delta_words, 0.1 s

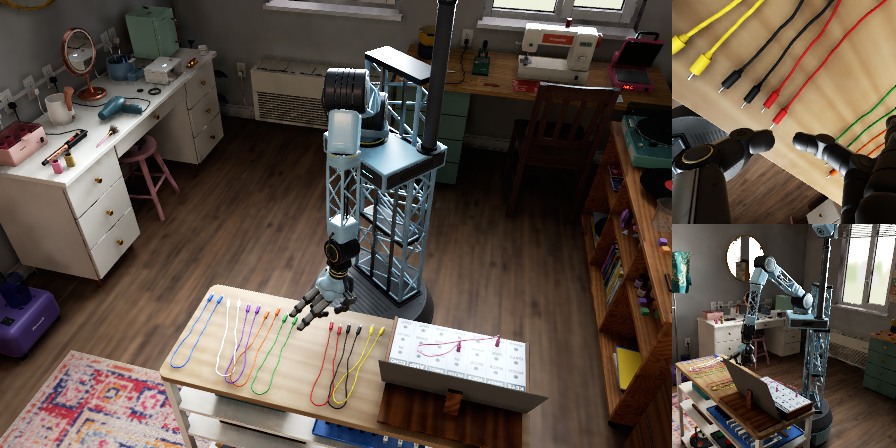R -20 1343 1172, -13 99 -6, -88 -14 -45, 21, tips 0 -23 158, 30 124 157, 0 21 160, -30 125 157. Base. Camera 1410, 0 63 77, 100 0 0

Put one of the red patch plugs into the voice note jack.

R down 4 tipaway 0 open 2t500499500i500500500m500502500r500500500
